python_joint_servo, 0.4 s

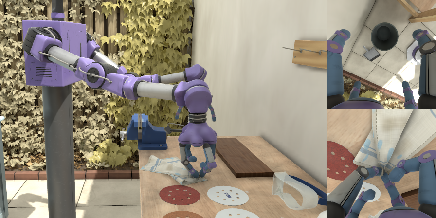R joints 65 24 23 42 -104 -17, 748 -572 906, 7 -3 -100, 89 46 5, 0, tips 0 -9 178, 34 0 133, 0 11 179, -34 0 132. L joints 49 0 55 47 -131 137, 737 258 892, 0 0 -100, 0 -100 0, 195, tips 0 110 179, 110 0 179, 0 -110 179, -110 0 179. Camera 717 -1598 1354, -9 97 -22, 99 10 3
right.servo_j([1.134, 0.419, 0.408, 0.738, -1.812, -0.291])
right.gripper.move(0.000)
right.move_thumb(0.000, -0.009, 0.178)
right.move_index(0.034, 0.000, 0.133)
right.move_middle(0.000, 0.011, 0.179)
right.move_ring(-0.034, 0.000, 0.132)
left.servo_j([0.851, 0.000, 0.962, 0.827, -2.282, 2.399])
left.gripper.move(0.195)
left.move_thumb(0.000, 0.110, 0.179)
left.move_index(0.110, 0.000, 0.179)
left.move_middle(0.000, -0.110, 0.179)
left.move_ring(-0.110, 0.000, 0.179)

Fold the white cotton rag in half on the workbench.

right.servo_j([1.128, 0.418, 0.413, 0.737, -1.803, -0.284])
right.move_thumb(0.000, -0.007, 0.177)
right.move_middle(0.000, 0.011, 0.178)
right.move_ring(-0.035, 0.000, 0.132)
